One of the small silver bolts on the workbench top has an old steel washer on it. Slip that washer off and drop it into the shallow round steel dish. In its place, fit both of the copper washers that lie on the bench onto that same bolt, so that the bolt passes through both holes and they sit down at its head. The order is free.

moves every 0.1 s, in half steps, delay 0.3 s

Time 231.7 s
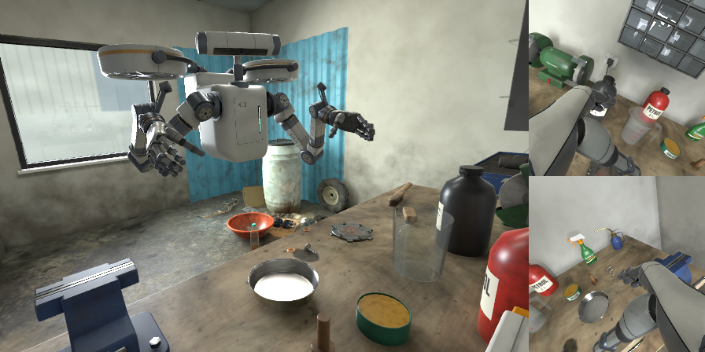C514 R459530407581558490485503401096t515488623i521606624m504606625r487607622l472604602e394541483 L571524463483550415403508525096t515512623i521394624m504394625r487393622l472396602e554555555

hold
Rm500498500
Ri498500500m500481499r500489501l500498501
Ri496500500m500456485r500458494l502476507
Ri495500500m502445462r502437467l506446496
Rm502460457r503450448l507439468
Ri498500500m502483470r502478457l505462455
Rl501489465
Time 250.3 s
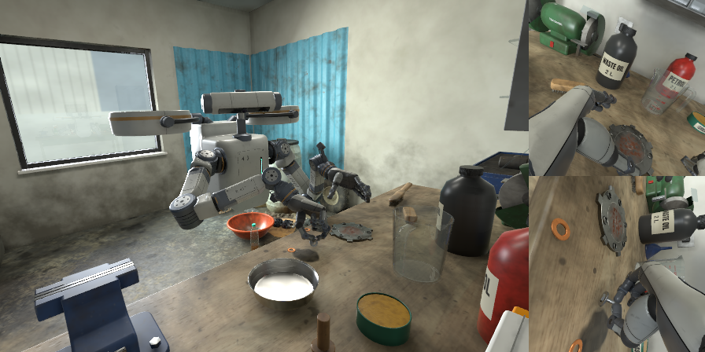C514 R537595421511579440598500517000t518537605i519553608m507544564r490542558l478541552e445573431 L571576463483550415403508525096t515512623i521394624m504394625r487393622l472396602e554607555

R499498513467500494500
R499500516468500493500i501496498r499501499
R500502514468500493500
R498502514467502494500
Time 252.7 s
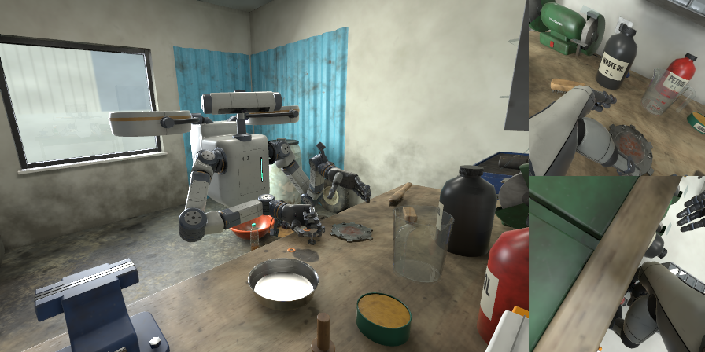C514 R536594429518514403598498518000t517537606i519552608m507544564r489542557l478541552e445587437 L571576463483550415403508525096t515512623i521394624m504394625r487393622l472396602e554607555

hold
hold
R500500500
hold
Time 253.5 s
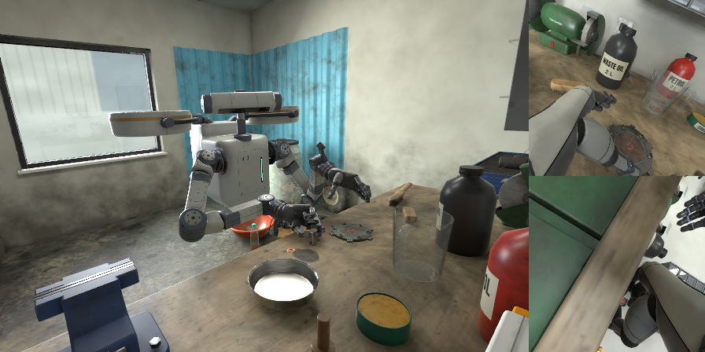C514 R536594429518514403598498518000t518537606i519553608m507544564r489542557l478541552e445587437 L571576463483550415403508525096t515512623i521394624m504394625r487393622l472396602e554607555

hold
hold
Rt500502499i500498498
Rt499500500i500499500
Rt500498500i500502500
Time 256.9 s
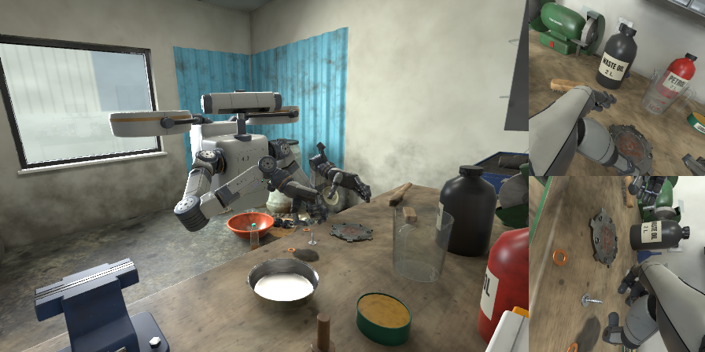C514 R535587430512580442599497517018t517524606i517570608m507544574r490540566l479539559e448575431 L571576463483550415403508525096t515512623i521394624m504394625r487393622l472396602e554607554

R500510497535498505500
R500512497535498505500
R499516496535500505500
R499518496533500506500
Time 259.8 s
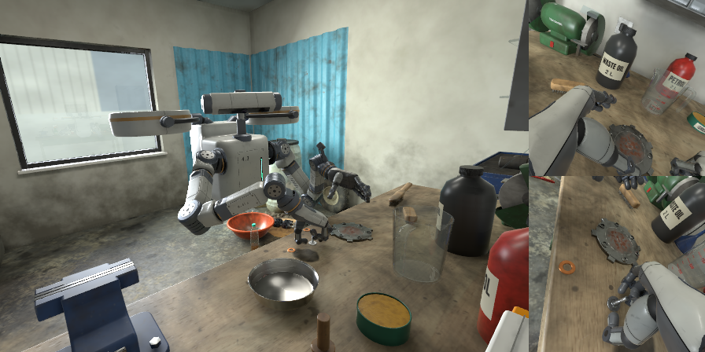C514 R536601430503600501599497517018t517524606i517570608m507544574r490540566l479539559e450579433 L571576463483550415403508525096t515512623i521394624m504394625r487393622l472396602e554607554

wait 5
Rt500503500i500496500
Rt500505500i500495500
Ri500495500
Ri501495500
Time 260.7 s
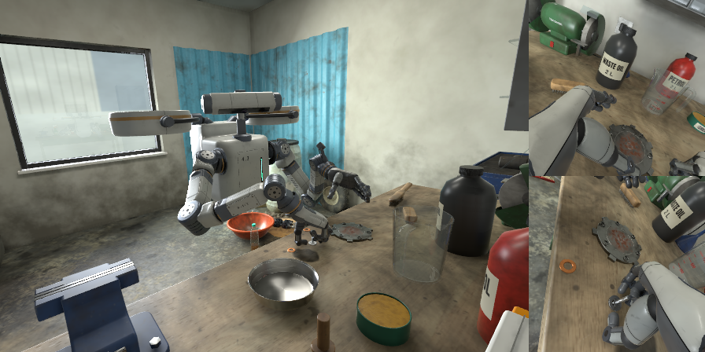C514 R536602430503600500599496517018t517524606i517570608m507544574r490540566l479539559e450579433 L571576463483550415403508525096t515512623i521394624m504394625r487393622l472396602e554607555

Ri501495500
Rt501502500i501495500
Ri500499500
Rt500501499i500498499m500500499r500500499l500500499
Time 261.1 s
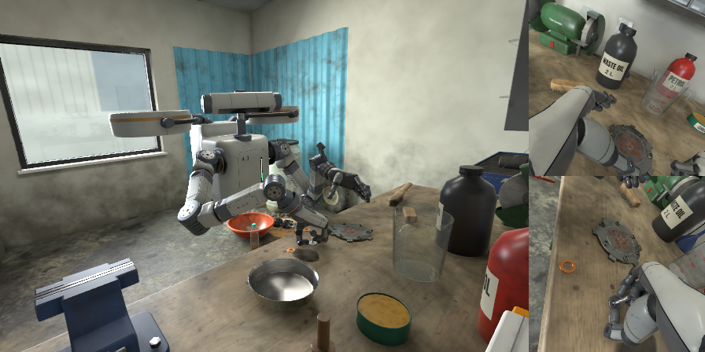C514 R536602430504600501598496517011t517528606i518565608m507544574r490540566l479539559e450579433 L571576463483550415403508525096t515512623i521394624m504394625r487393622l472396602e554607554

Rm500500497r500500498l500500498
R500502500t500502499i501496499r500500497
Rm500500497l500500498
hold
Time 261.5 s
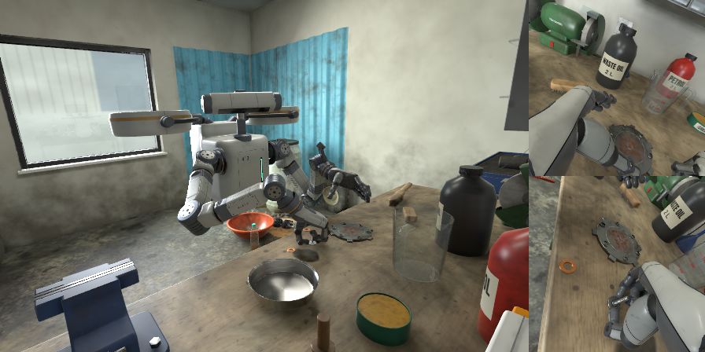C514 R536602430504600501598496517009t518529607i518562608m507544574r490540566l479539559e450579433 L571576463483550415403508525096t515512623i521394624m504394625r487393622l472396602e554607555

R500504500
Ri500496498r500501499
R498502501
hold
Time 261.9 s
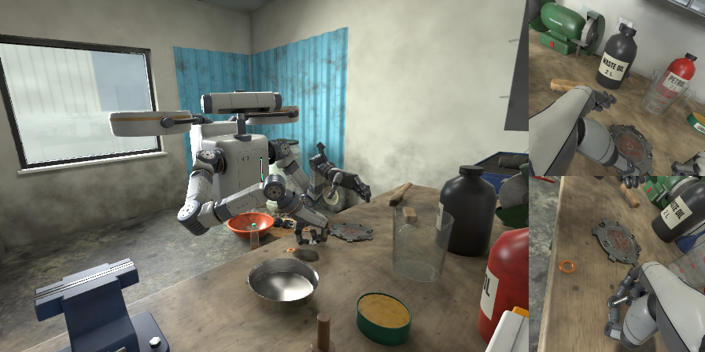C514 R536602430504600500598496517009t518529607i518562609m507544570r490540563l478539557e450579433 L571576463483550415403508525096t515512623i521394624m504394625r487393622l472396602e554607555

hold
R500488500
R500474500
R502464499500500500500
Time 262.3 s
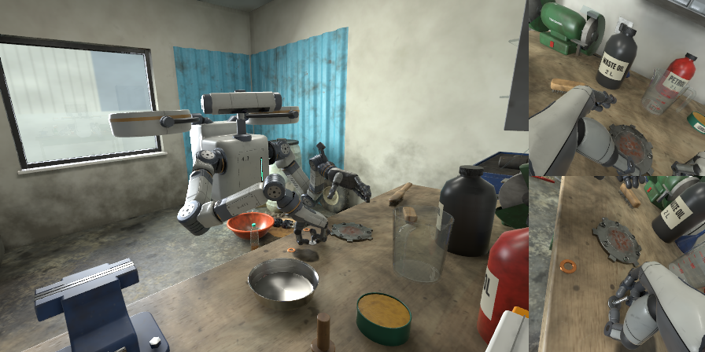C514 R535602430504600500598496517009t518529607i518562608m507544570r490541562l478539556e449579433 L571576463483550415403508525096t515512623i521394624m504394625r487393622l472396602e554607555

R500464500
R500462497
R498464494499504498500
R492472481499514496500
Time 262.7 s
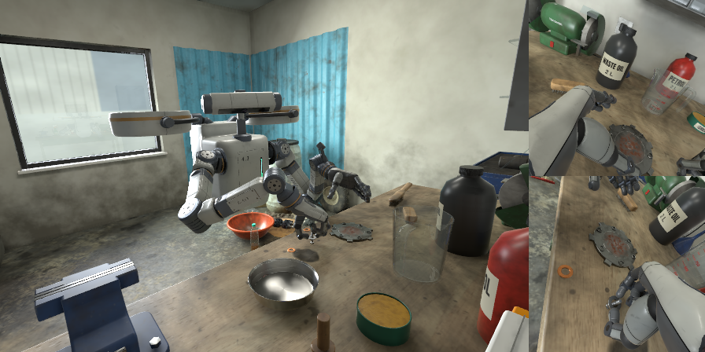C514 R535596430503600501598497517009t518529607i518562608m507544570r490541562l478539556e451577433 L571576463483550415403508525096t515512623i521394624m504394625r487393622l472396602e554607554

R483482468498524494500
R479490459496532491500
R478492454495534489500
R477492453496536491500
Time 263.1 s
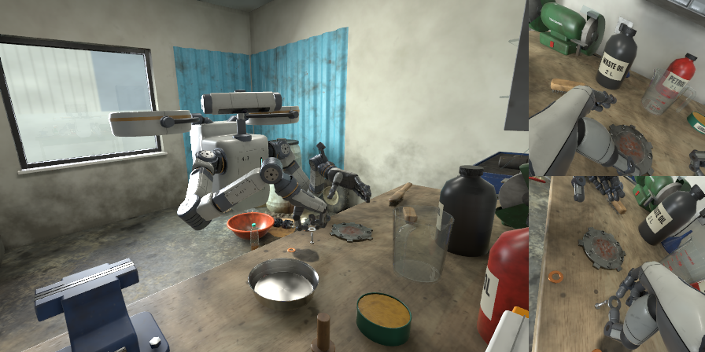C514 R534590427505600500599495510009t518529607i518562608m507544570r490541562l478539556e451574431 L571576463483550415403508525096t515512623i521394624m504394625r487393622l472396602e554607554

R477492453496536491500
R478492454495534489500
R478492454495536489500
R480492453496536491500
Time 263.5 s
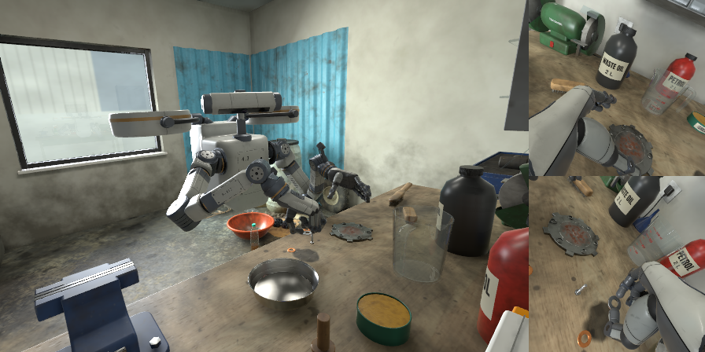C514 R530588417512599494598488484009t518529607i518562608m507544570r490541562l478539556e443575431 L571576463483550415403508525096t515512623i521394624m504394625r487393622l472396602e554607555

R480492453496534491500
R478492454496534491500
R477492453495536489500
R476494451495536489500
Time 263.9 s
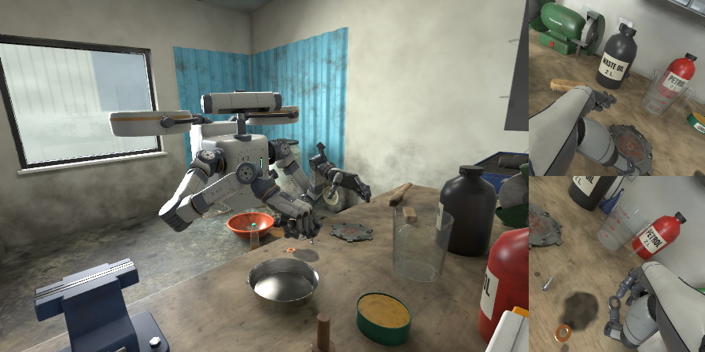C514 R525586406517598487589479459009t518529607i518562608m507544570r490541562l478539556e437575432 L571576463483550415403508525096t515512623i521394624m504394625r487393622l472396602e554607555

R475494447496536491500
R470498436496534491500
R467504428497530492500
R467512425497520495500
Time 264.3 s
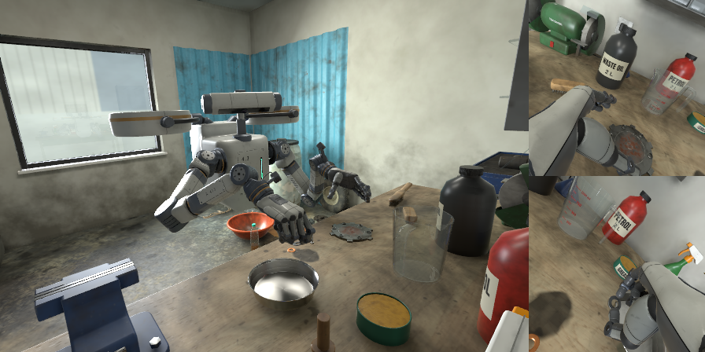C514 R520584395520596479573471438009t518529607i518562608m507544570r490541562l478539556e433576433 L571576463483550415403508525096t515512623i521394624m504394625r487393622l472396602e554607555

R468518427
R473518441
R481512459500502500500
R491506480
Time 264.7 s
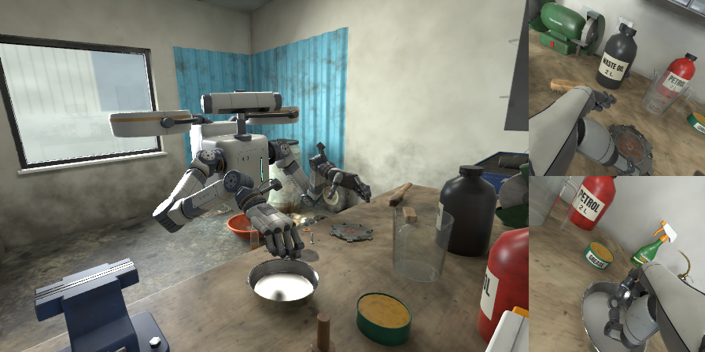C514 R514586380521594474559467427009t518529607i518562608m507544570r490541562l478539556e432577434 L571576463483550415403508525096t515512623i521394624m504394625r487393622l472396602e554607554

hold
hold
Rt499501499i500497499
Ri500499500
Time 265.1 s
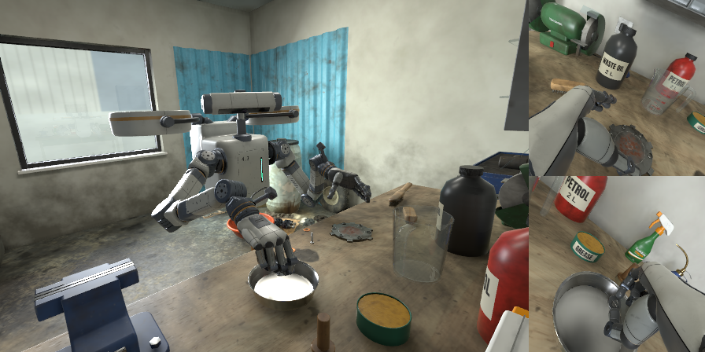C514 R510588372520594474559467426009t518529607i518562608m507544570r490541562l478539556e431576434 L571576463483550415403508525096t515512623i521394624m504394625r487393622l472396602e554607554

Rt500499500i500501500
Rt500496500i500503500
Rt500494500i499506499
Rt500496500i499507499m500500502r500500502l500500501
Ri500504499m500500503l500500502
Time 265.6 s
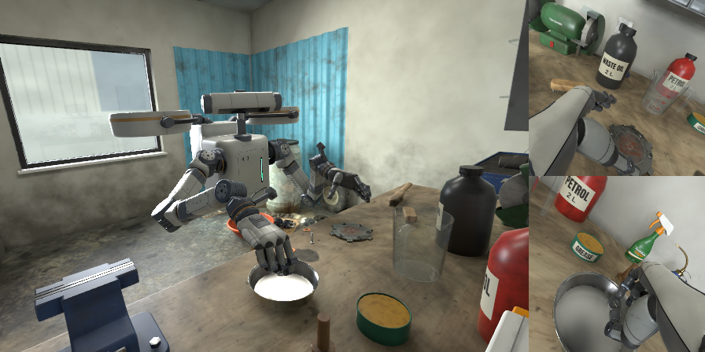C514 R510588372520594473558467426009t517529607i518563609m507544570r490541562l478539556e431576434 L571576463483550415403508525096t515512623i521394624m504394625r487393622l472396602e554607554

Rm500500503
Rm500500502r500500502l500500502
hold
R501500502500498500500l501500501
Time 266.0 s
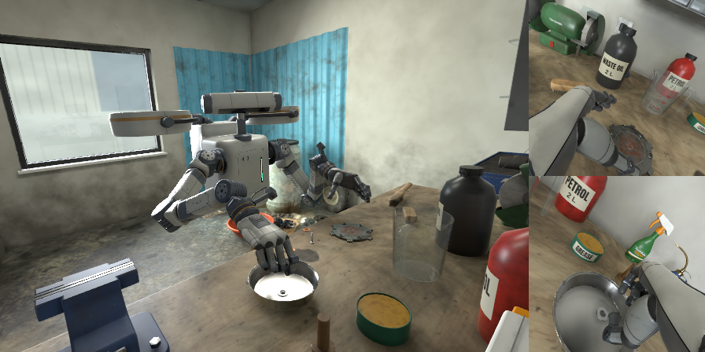C514 R510588372520594473558467426017t517524607i517570608m507544572r490541564l478539558e431576434 L571576463483550415403508525096t515512623i521394624m504394625r487393622l472396602e554607554

R504496512500494500500m500500501r500499501
R504490524501488504500
R507484541502478506500
R509480555503470508500
R511484558504466509500
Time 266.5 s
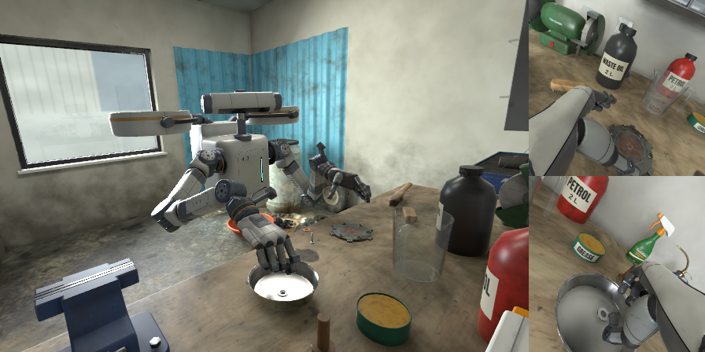C514 R511588373521594474560467427017t517524607i517570608m507544574r490541565l479539559e431576434 L571576463483550415403508525096t515512623i521394624m504394625r487393622l472396602e554607554

R513486557505464511500
R512492555505464511500
R510498552505466511500
R510502549505466511500
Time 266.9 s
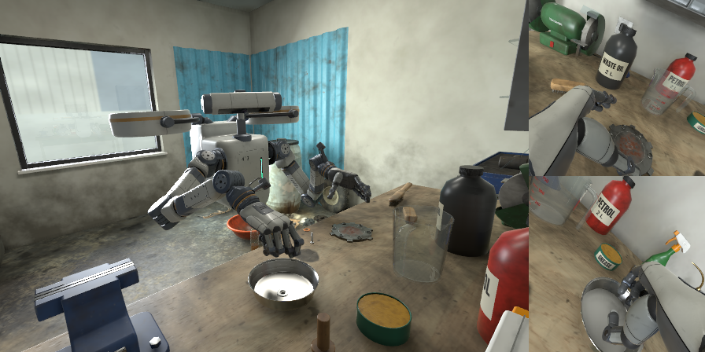C514 R513584384520596480575472441017t517524607i517570608m507544574r490540566l479539559e429574433 L571576463483550415403508525096t515512623i521394624m504394625r487393622l472396602e554607555

R512504548504464509500
R512504548504464509500
R510504549505464511500
R512504548505464511500
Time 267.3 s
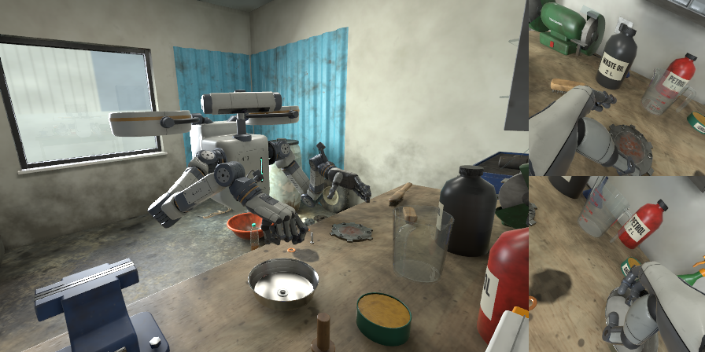C514 R515583396516598487590480462017t517524607i517570608m507544574r490540566l479539559e429572432 L571576463483550415403508525096t515512623i521394624m504394625r487393622l472396602e554607555

R512504548505464511500
R510508549507466510500
R511516546506466508500
R508532536503472508500
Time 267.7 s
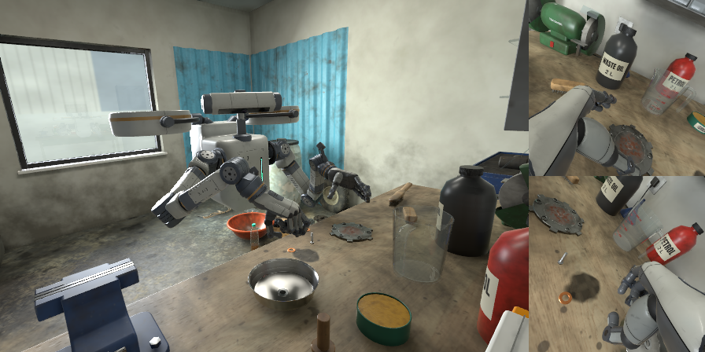C514 R517584407511599494598488487017t517524607i517570608m507544574r490540566l479539559e433572432 L571576463483550415403508525096t515512623i521394624m504394625r487393622l472396602e554607554

R507546527502480506500
R503548515502490503500
R501540504
R500524500
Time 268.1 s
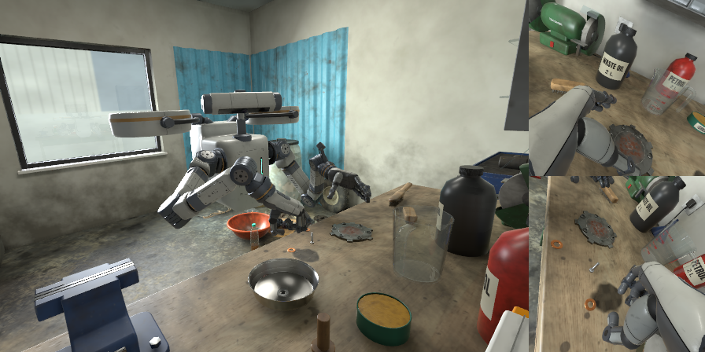C514 R518588417505600499599495512017t517524607i517570608m507544574r490540566l479539559e437573431 L571576463483550415403508525096t515512623i521394624m504394625r487393622l472396602e554607554

R500508500
hold
hold
R500502500
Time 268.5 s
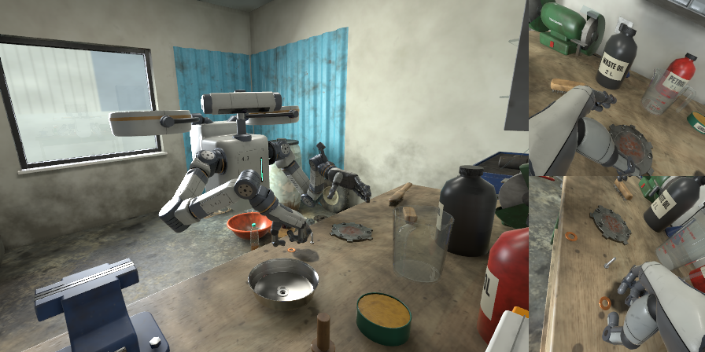C514 R519596419504600500599496516017t517524607i517570608m507544574r490540566l479539559e437576433 L571576463483550415403508525096t515512623i521394624m504394625r487393622l472396602e554607554

R500506503
R501510504
R502510506
R502510506e493498500
R501510504
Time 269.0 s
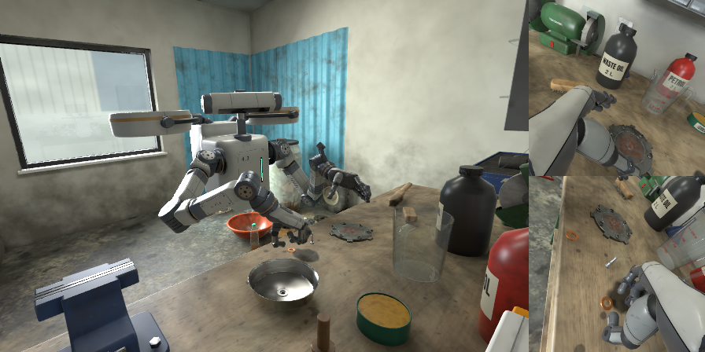C514 R519597419504600500599496516017t517524607i517570608m507544574r490540566l479539559e436576433 L571576463483550415403508525096t515512623i521394624m504394625r487393622l472396602e554607555

R500510503
R501510502
R500510500
R500510500
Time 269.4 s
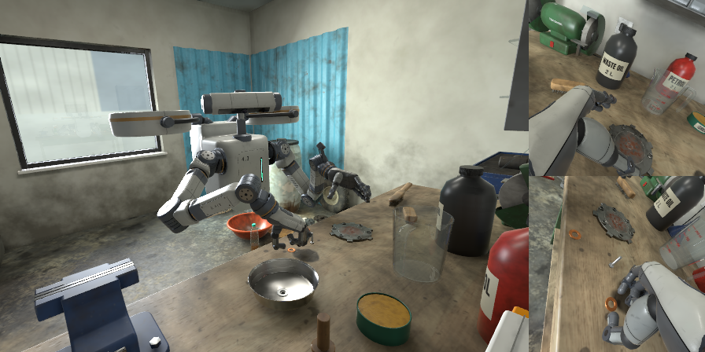C514 R519600420504600500599496516017t517524607i517570608m507544574r490540566l479539560e435577433 L571576463483550415403508525096t515512623i521394624m504394625r487393622l472396602e554607554

R500508500
R500506500
R500506500
R500500500
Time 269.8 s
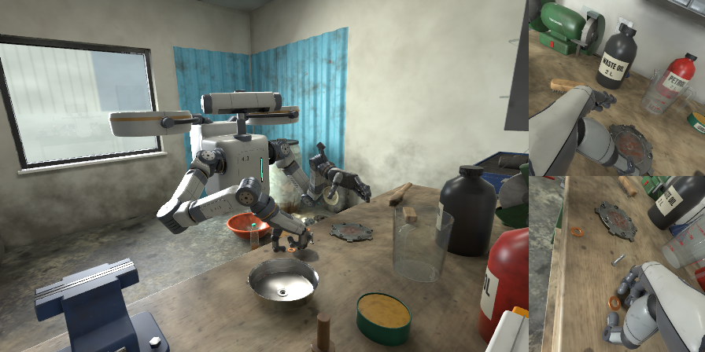C514 R519602420504600500599496516017t517524607i517570608m507544574r490540566l479539559e435577433 L571576463483550415403508525096t515512623i521394624m504394625r487393622l472396602e554607554

hold
hold
hold
hold
hold
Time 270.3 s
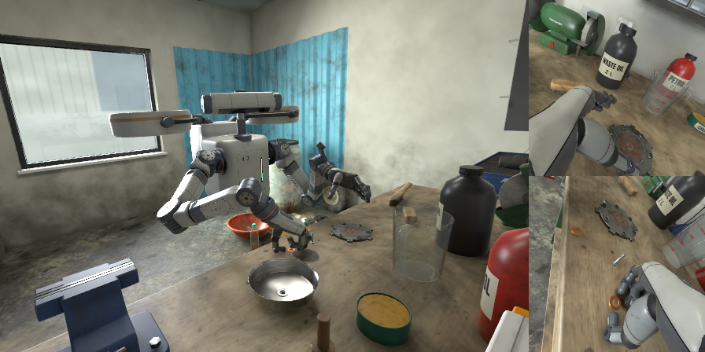C514 R519602420504600500599496516017t517524607i517570608m507544574r490540566l479539559e435578433 L571576463483550415403508525096t515512623i521394624m504394625r487393622l472396602e554607554

Rt500505500i500495500
hold
Ri500495500
Rt500502500i500495500
Ri500495500
Rt500502500i500495500
Ri500498500
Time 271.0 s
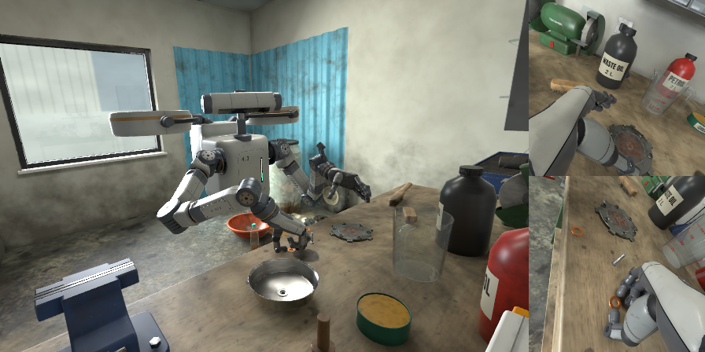C514 R519602420504600500599496516010t517529607i518564608m507544574r490540566l479539559e435578433 L571576463483550415403508525096t515512623i521394624m504394625r487393622l472396602e554607554

Rt500501499i500498499m500500499r500500499l500500499
Rm500500497r500501498l500500498
Rr500500497l500500497
R500502500m500500497
Rr499501498
hold
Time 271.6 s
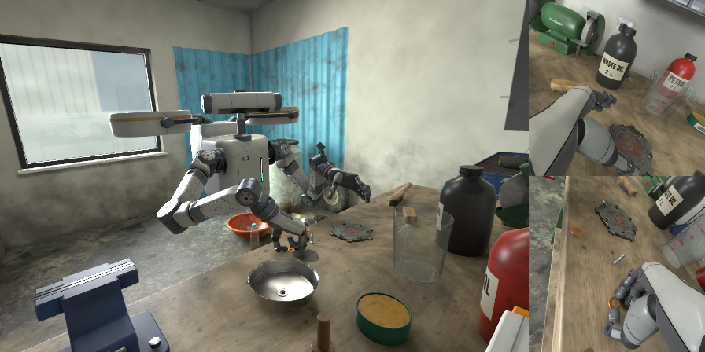C514 R519602420504600500599496516008t517529607i518561608m507544572r491540564l479539558e435578433 L571576463483550415403508525096t515512623i521394624m504394625r487393622l472396602e554607554

hold
hold
R500502500
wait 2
R500490500
R500478500
R504464502
R512458506
R524452513
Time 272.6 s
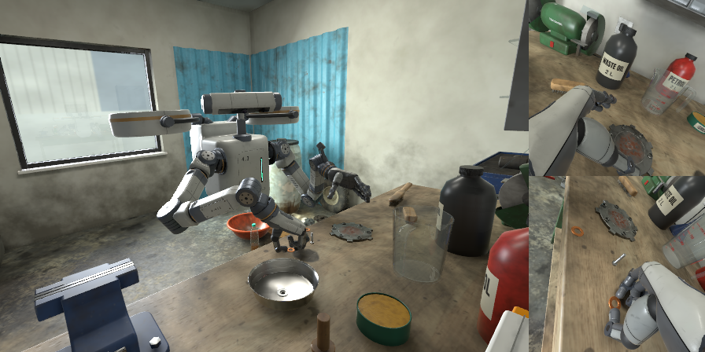C514 R519601420503600500599497516008t517529606i518561608m507544570r490541562l479539556e435577433 L571576463483550415403508525096t515512623i521394624m504394625r487393622l472396602e554607554

R537452521501498502500
R552468529
R563486534
R553496531
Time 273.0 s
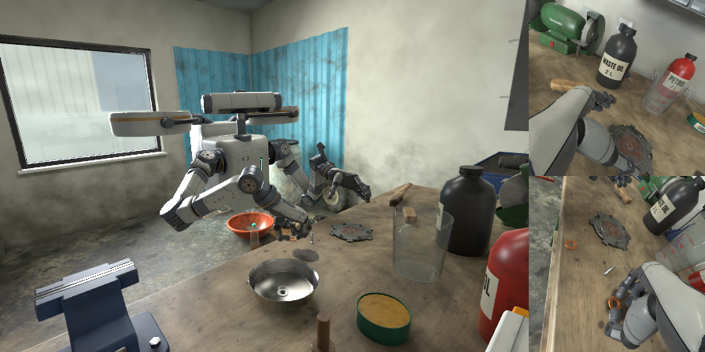C514 R522593422504600500599496516008t517529606i518561608m507544570r490541562l479539556e439574432 L571576463483550415403508524096t515512623i521394624m504394625r487393622l472396602e554607554

R535500519
R519502509
R505500504
R501498502500498497500
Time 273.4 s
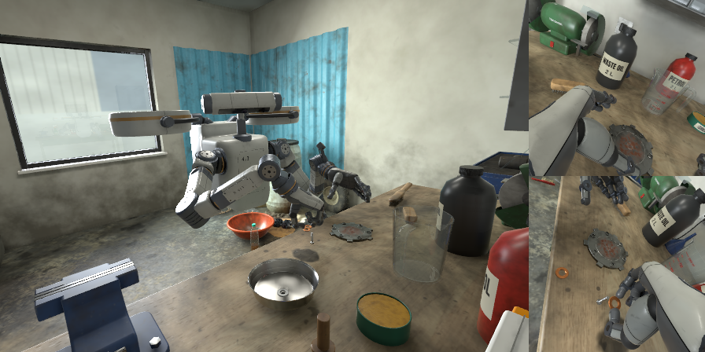C514 R533588428502600501599497517008t517529606i518561608m507544570r490541562l479539556e451572431 L571576463483550415403508524096t515512623i521394624m504394625r487393622l472396602e554607554

R500500500
R500500500500500500500
hold
hold
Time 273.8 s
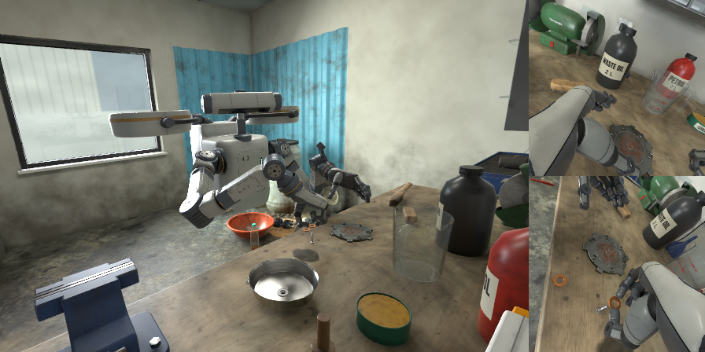C514 R535588430503600501598497517008t517529606i518561608m507544570r490541562l479539556e453573431 L571576463483550415403508525096t515512623i521394624m504394625r487393622l472396602e554607554

R498510501
R498520501
R500526500
R499526498
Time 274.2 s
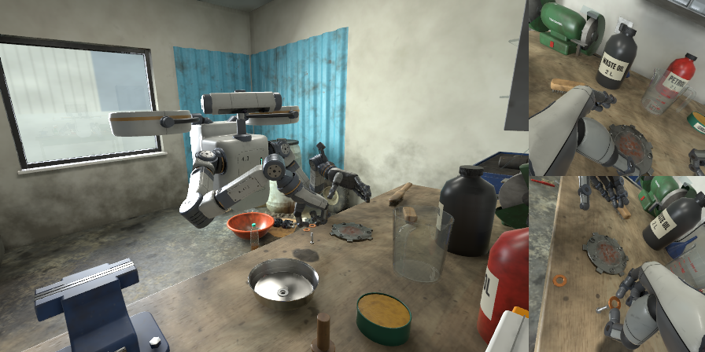C514 R535588430503600501598497517008t517529606i518561608m507544570r490541562l479539556e453573431 L571576463483550415403508525096t515512623i521394624m504394625r487393622l472396602e554607554

R499524498
R500524500
R500524500
R499522498
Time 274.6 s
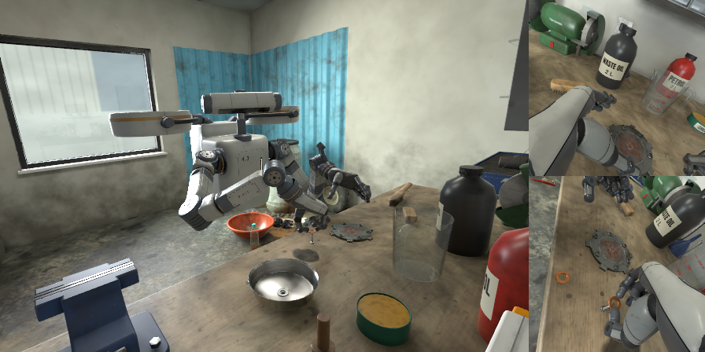C514 R535593430503600501598497517008t517529606i518561608m507544570r490541562l479539556e451575432 L571576463483550415403508525096t515512623i521394624m504394625r487393622l472396602e554607554

R500522497
R502520496
R500512497
hold
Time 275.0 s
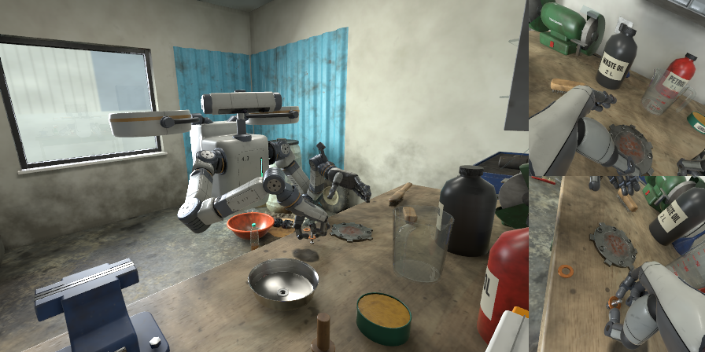C514 R535598430503600501598497517008t517529606i518561608m507544570r490541562l479539556e450577433 L571576463483550415403508525096t515512623i521394624m504394625r487393622l472396602e554607554

hold
hold
Rt500500499i500499499
Rt500499500i500499500
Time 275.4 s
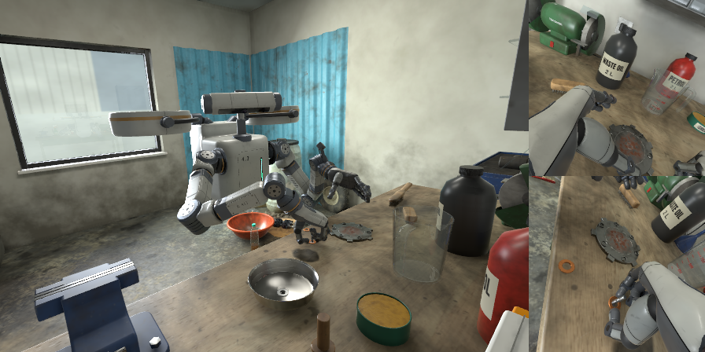C514 R535601429503600501598497517008t517529606i518561608m507544570r490541562l479539556e450578433 L571576463483550415403508525096t515512623i521394624m504394625r487393622l472396602e554607554

Rt500498500i500502500
Rt499495501i499505500
Rt500496500i499508500m500500501r500500501l500500501
Rm500500503r500500502l500500502
hold
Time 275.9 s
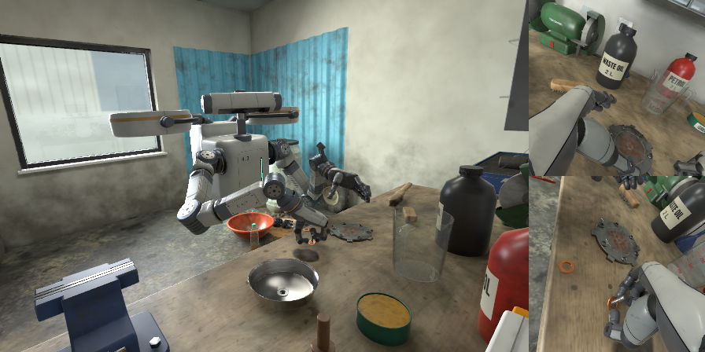C514 R535601429503600501598497517010t517528606i518562608m507544570r490541562l479539556e450578433 L571576463483550415403508525096t515512623i521394624m504394625r487393622l472396602e554607554

Rm499500503r500500502l500500502
hold
Rl501500501
R500492500r500499501
R500478500
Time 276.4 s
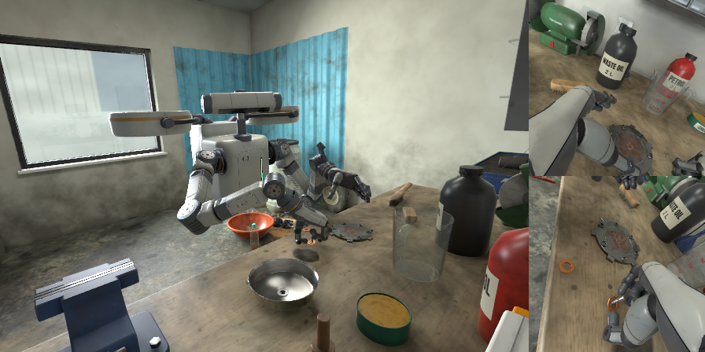C514 R535601429503600501598497517017t517524606i517569608m506543574r490541565l478539559e450578433 L571576463483550415403508525096t515512623i521394624m504394625r487393622l472396602e554607554

R501466502
R501458502
R500456510500498500500
R498464528500492500500
